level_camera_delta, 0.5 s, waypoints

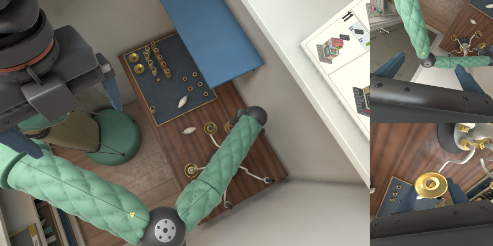R 242 937 211, -18 98 4, -28 -2 -96, 64. L -145 282 67, -2 96 -29, 77 20 61, 110. Base. Camera 1215, 2 97 24, 100 -2 0

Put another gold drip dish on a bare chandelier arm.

R619514495500501499495 L500501501 B500500500
